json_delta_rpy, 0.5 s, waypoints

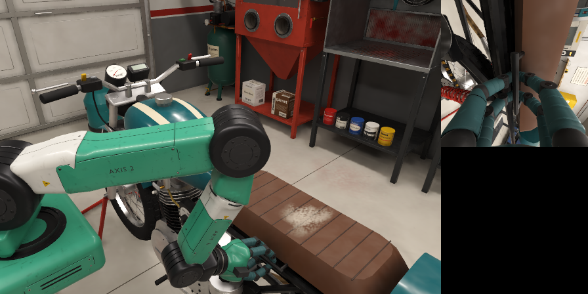R 513 -202 839, 89 -17 -43, 43 0 90, 0, tips 19 -4 146, 18 7 147, -18 5 144, -18 -2 144. Camera 29 -584 1491, 57 66 -48, 76 -65 0

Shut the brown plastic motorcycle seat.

{"arm": {"position": {"x": -52.0, "y": 2.9, "z": 28.1}, "rotation": {"roll": 2.9, "pitch": -0.1, "yaw": 5.9}, "grip": 0.42, "thumb": {"thumb_x": 0.0, "thumb_y": -30.1, "thumb_z": 0.8}, "index": {"index_x": 0.0, "index_y": 29.8, "index_z": -0.2}, "middle": {"middle_x": 0.0, "middle_y": 31.3, "middle_z": 1.8}, "ring": {"ring_x": 0.0, "ring_y": -34.3, "ring_z": 2.1}}}
